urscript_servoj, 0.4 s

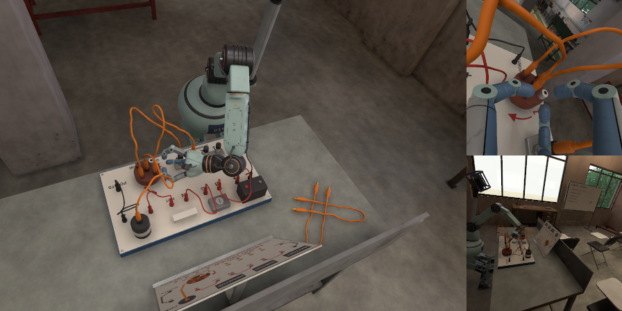R joints 20 30 92 -67 87 -150, 352 -389 141, -54 -81 -24, -84 49 24, 31, tips 0 -24 133, 20 12 132, -20 12 132. Torso joints 128. Base. Camera 1004 -530 1047, -52 33 -79, 43 90 10
servoj([0.3561, 0.5258, 1.5999, -1.1781, 1.5266, -2.6241])
rq_move(199)
set_thumb([0.000, -0.024, 0.133])
set_index([0.020, 0.012, 0.132])
set_middle([-0.020, 0.012, 0.132])
set_torso([0.128])
set_base([0.000, 0.000, 0.0000])

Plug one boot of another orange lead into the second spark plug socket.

servoj([0.2838, 0.4512, 1.5296, -1.0940, 1.5889, -2.4765])
rq_move(197)
set_middle([-0.020, 0.012, 0.133])
